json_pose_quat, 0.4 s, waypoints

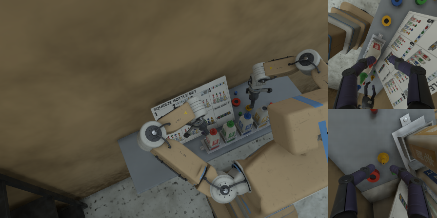R 422 -148 866, 0 0 -100, -87 50 0, 31, tips 0 -24 146, 0 24 147. L 329 215 1054, 3 -8 -100, 86 50 -1, 28, tips 0 22 146, 0 -22 146. Base. Camera -113 416 2286, 45 -7 -89, -40 -91 -13
{"right": {"position": [0.422, -0.148, 0.866], "rotation": [0.002, 0.501, -0.865, 0.000], "gripper": 0.031, "thumb": [0.000, -0.024, 0.146], "index": [0.000, 0.024, 0.147]}, "left": {"position": [0.329, 0.215, 1.054], "rotation": [0.032, 0.498, 0.866, -0.025], "gripper": 0.028, "thumb": [0.000, 0.022, 0.146], "index": [0.000, -0.022, 0.146]}, "base": [0.000, 0.000, 0.000]}

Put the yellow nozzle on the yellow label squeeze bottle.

{"right": {"position": [0.420, -0.146, 0.848], "rotation": [-0.001, 0.501, -0.865, 0.001]}, "left": {"position": [0.332, 0.305, 1.060], "rotation": [0.000, 0.499, 0.866, -0.001]}}
